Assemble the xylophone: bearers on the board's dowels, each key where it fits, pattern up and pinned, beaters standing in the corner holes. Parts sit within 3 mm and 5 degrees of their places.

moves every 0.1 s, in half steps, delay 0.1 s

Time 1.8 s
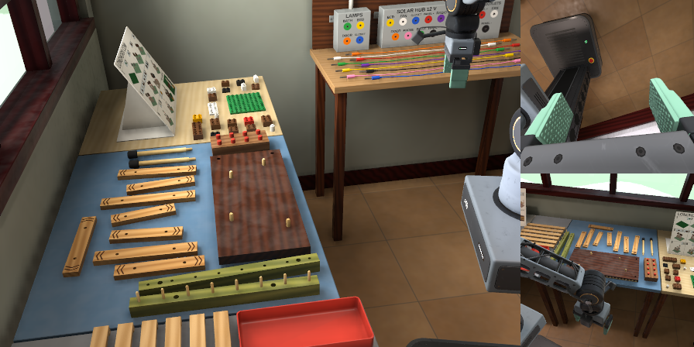C532 R617637573500600500514500599094e632550497

hold
R500494500
R500480500e500482500
R500464500e500464500
R500454500e500454500
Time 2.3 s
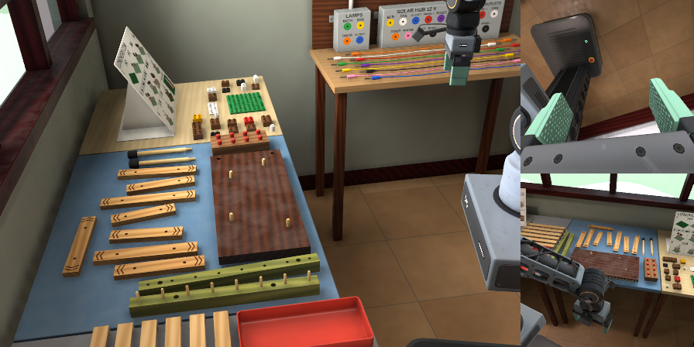C532 R617634573500600500514500599094e632549497

R500454500e501456498
R500458500e500458500
R500472500e499464504
hold
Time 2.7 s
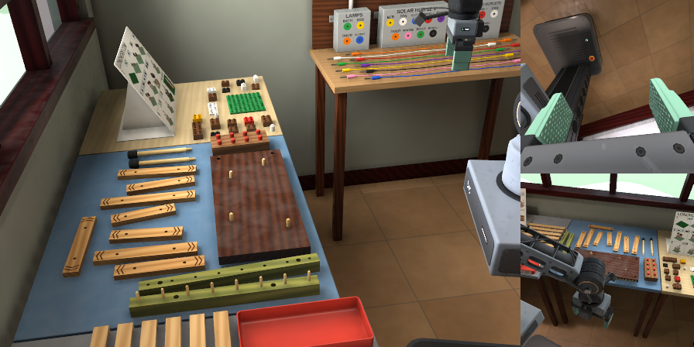C532 R617624573500600500514500599094e632540496

hold
hold
hold
hold
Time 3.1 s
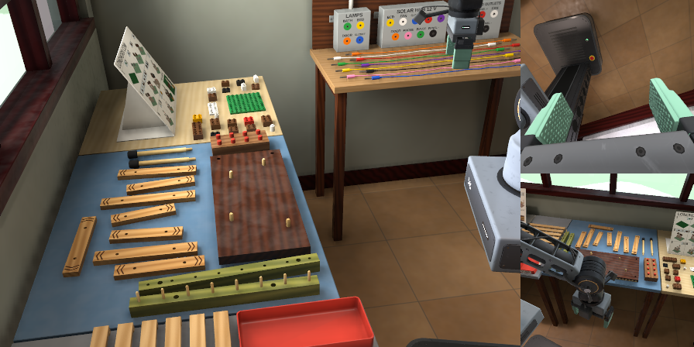C532 R617624573500600500514500599094e632538497

B500500497
B500500487
B500500470
B500500452
R502498501 B500500439
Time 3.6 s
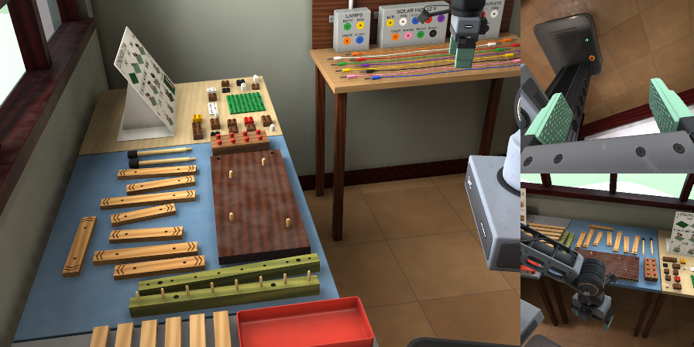C532 R620624574500600500518500598094e632538498

B500500431
B500500429
B500500432
B500500439
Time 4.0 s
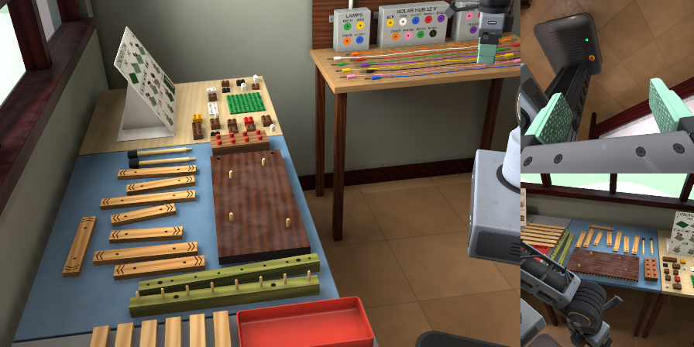C532 R636624577500600500534500594094e636538500

B500500452
B500500468
B501500486
R498500501 B508500498
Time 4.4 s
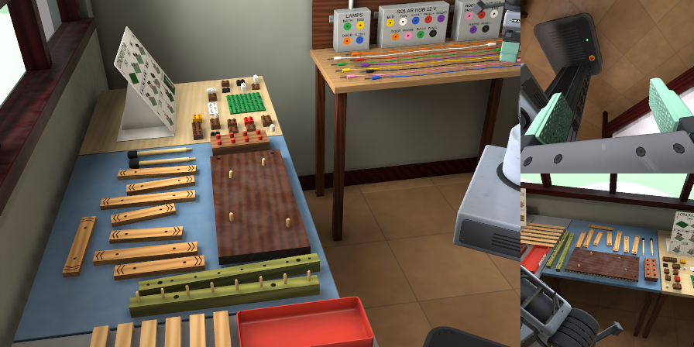C532 R653624578500600500549500587094e639538502

B523500502
B538500501
R493502502 B546500500
B544500500
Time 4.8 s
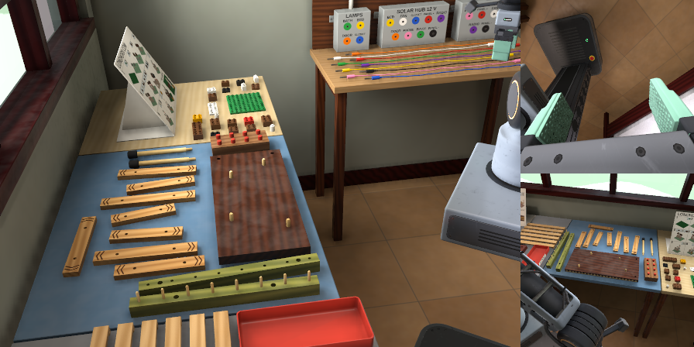C532 R646624582500600500550500587094e632538506

B533500500
B517500500
hold
hold
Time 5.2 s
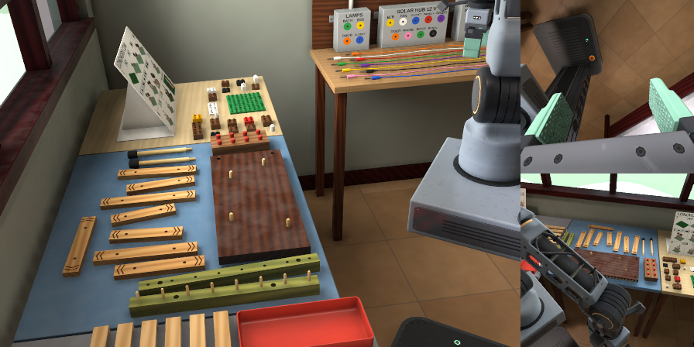C532 R633624590500600500550500587094e620538514

hold
hold
hold
hold
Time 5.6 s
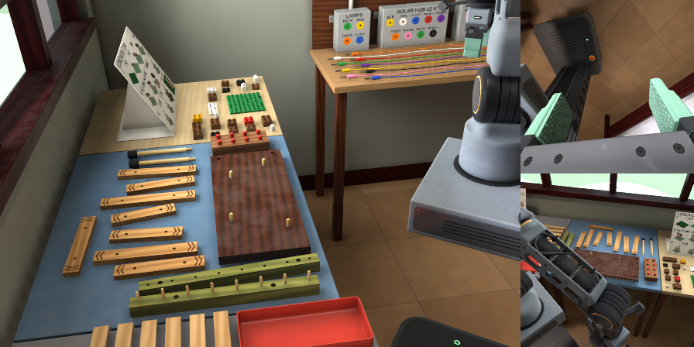C532 R634624589500600500550500587094e620538513

R500500500500500500460
R500500500500500500460
R500500500500500500460
hold
R500500500500500500460
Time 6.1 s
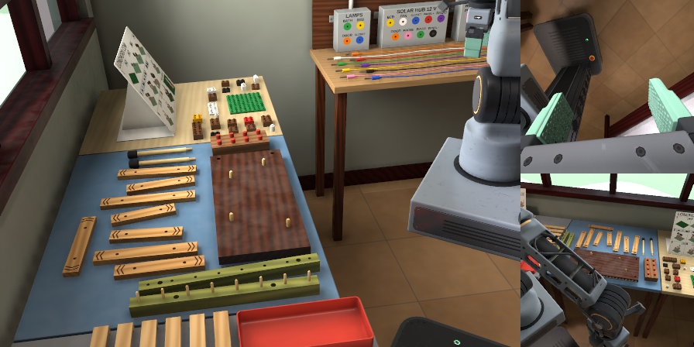C532 R634624589500600500550500587088e620538513

R500500500500500500460
R500500500500500500468
hold
hold
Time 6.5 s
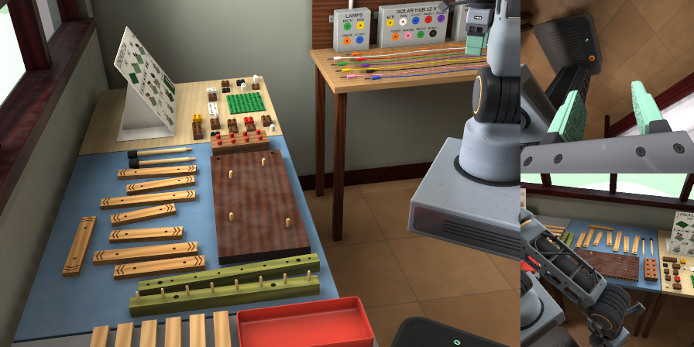C532 R634624589500600500550500587052e620538513

hold
R491500494
R473500478500498500500
R451500460500494500500
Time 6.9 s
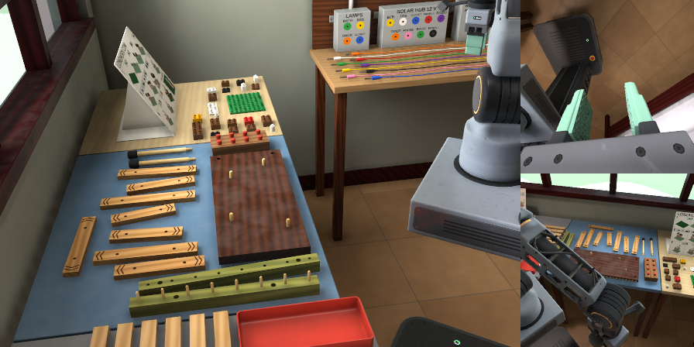C532 R633624588500600500550500587042e620538513

R431500442500492500500
R419502432500492500500
R414502429500492500500
R414502429500492500500
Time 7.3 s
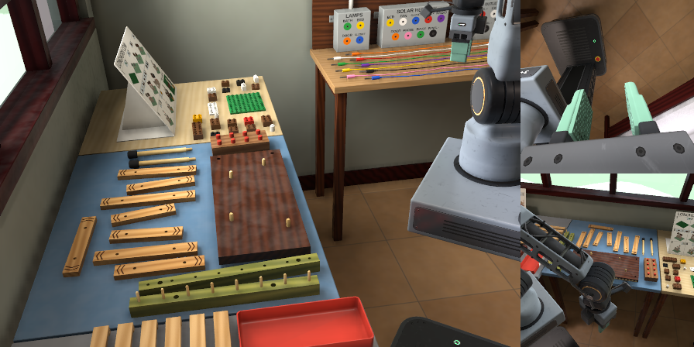C532 R618624576501600500545500589042e618536502

R414502429499490502500
R414504429499490502500
R416504429498492501500
R416504429498492501500
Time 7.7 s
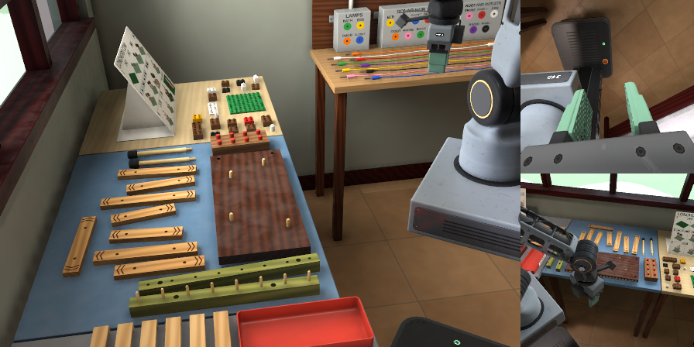C532 R603625563501600501540499592042e619537489

R416504429499490502500
R414506429499490502500
R412506428500492500500
R413506431498492499500
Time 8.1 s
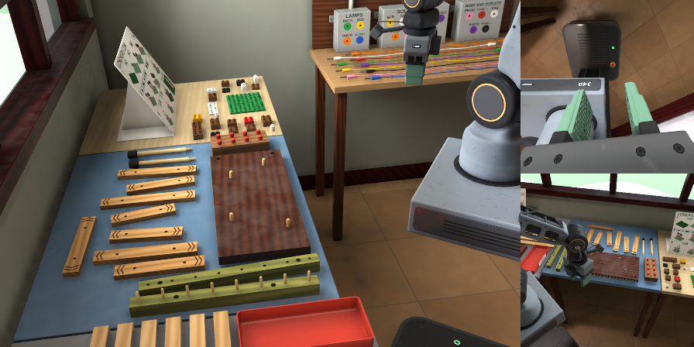C532 R583626547501600501533499594042e626538484

R413508431498492501500
R413508431499490502500
R411510430499490502500
R411510430499492502500
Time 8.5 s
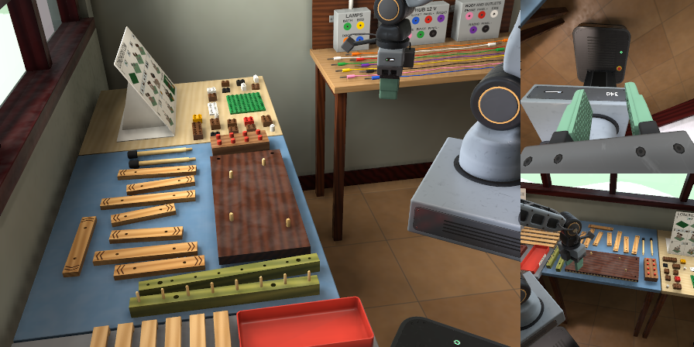C532 R565627532501600501527499596042e628537490

R411512430498492501500
R412512428498492501500
R412514428498490501500
R413516431499490502500
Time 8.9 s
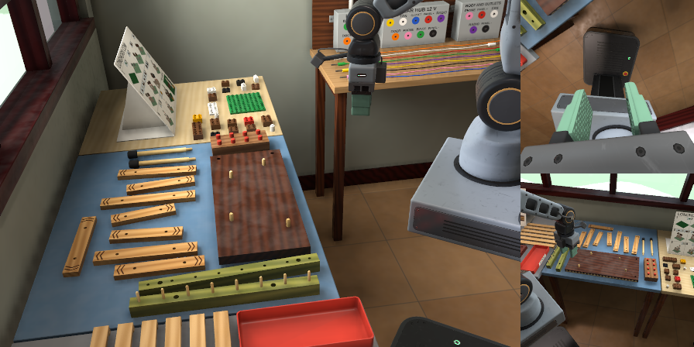C532 R547630518501600500521499598042e619536497

R413518431499492502500
R413520431499492502500
R411522430498492499500
R413524431498490499500
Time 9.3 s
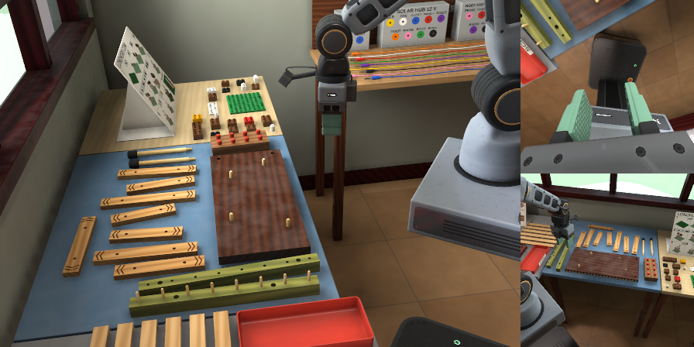C532 R532633505501600501515499599042e603537499

R413526431499490502500
R413528431499492502500
R413530431499492502500
R414534433499490502500
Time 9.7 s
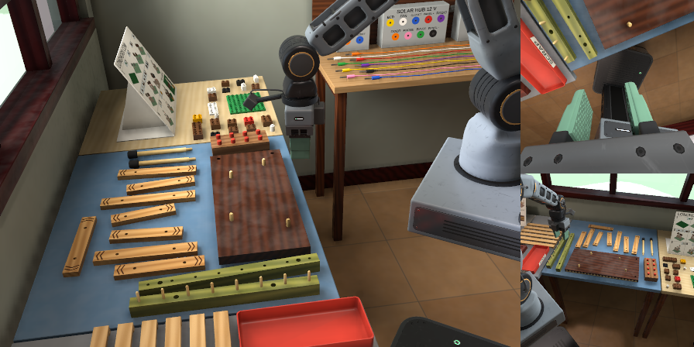C532 R512639489501600501508499600042e586543496

R416538434499490502500
R418544436498492499500
R420548437498492499500
R422554437499492502500
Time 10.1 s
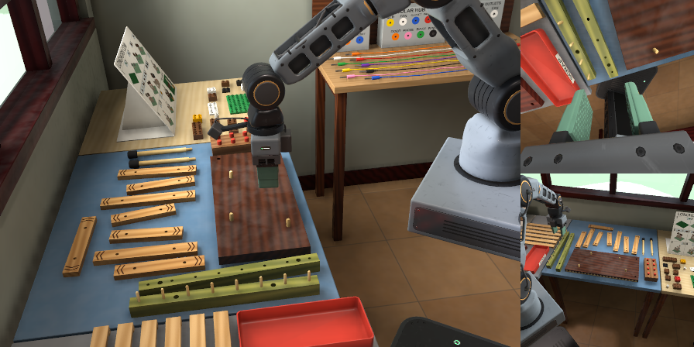C532 R495648475501600500502500600042e569553490

R425562440499492502500
R430570446499490502500
R436580452499490502500
R445588458499492502500
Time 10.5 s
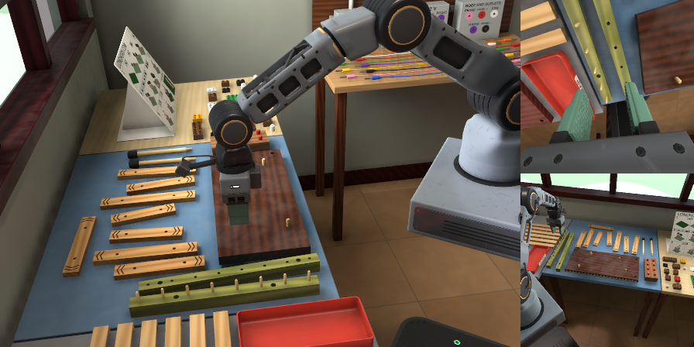C532 R481661463501600501495499600042e555569483

R457598468499492502500
R469596477499492502500
R482580489499492502500
R491554495
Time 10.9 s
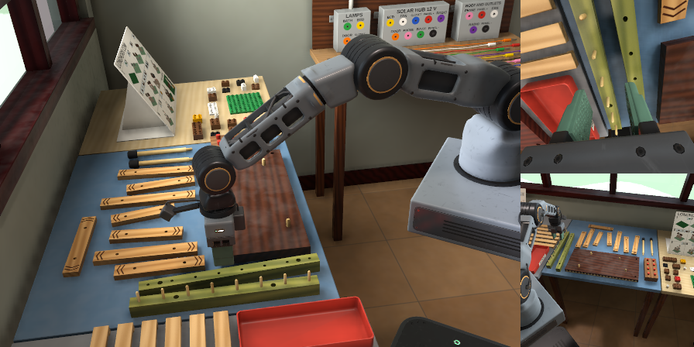C532 R473679457501600501490499599042e546589478

R496526499
hold
hold
hold
R501506490
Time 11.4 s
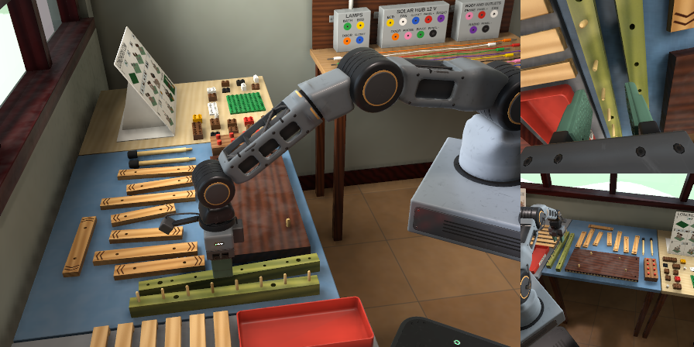C532 R472684456500600501488499599042e544594477

R503514482498498499500
R502530484
R502544494
R501550498
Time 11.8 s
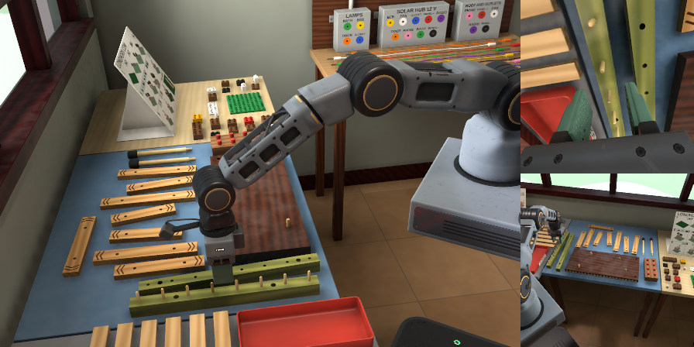C532 R473687454500600500487500599042e544597476

R500548500
R500544500
R499540502
R500532500
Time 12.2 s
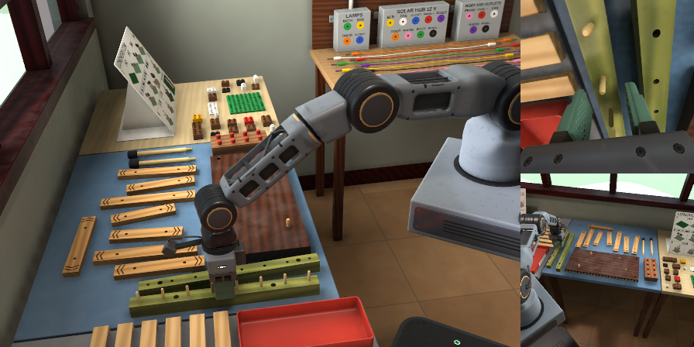C532 R473698454500600500487500599042e543605476

R500526500
R500514500
hold
hold
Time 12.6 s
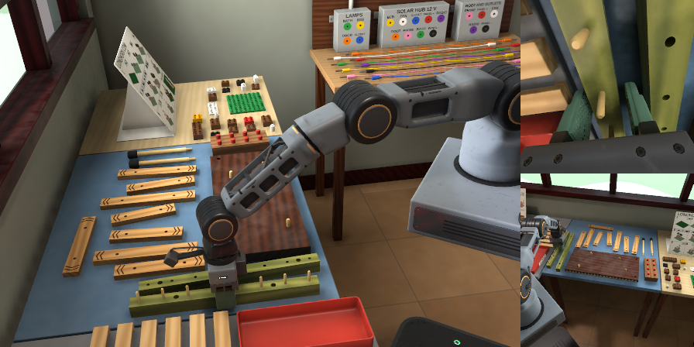C532 R473703454500600500487500599042e542609476

R500498500500500500460
R500500500500500500460
R500500500500500500460
hold
R500500500500500500464
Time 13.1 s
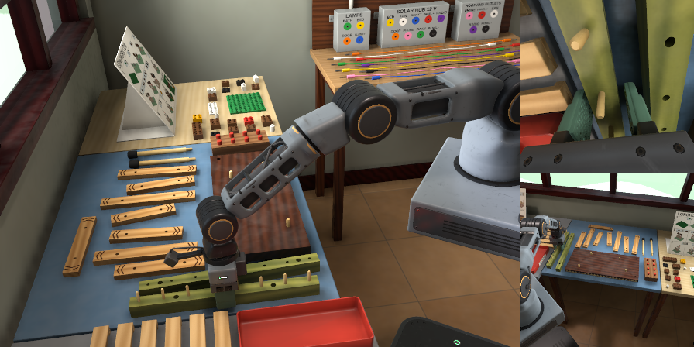C532 R473703454500600500487500599036e542609476

hold
R500498500
R500492500
R499480502500496500500
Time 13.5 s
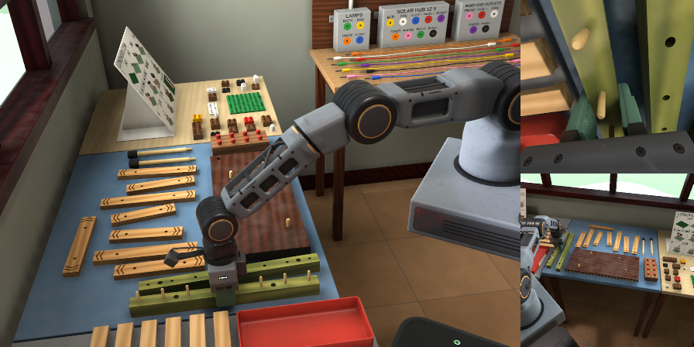C532 R473703454500600500487500599028e542609476

R501450513500482500500
R501426527500468500500
R500424554500458500500
R499444581500452500500
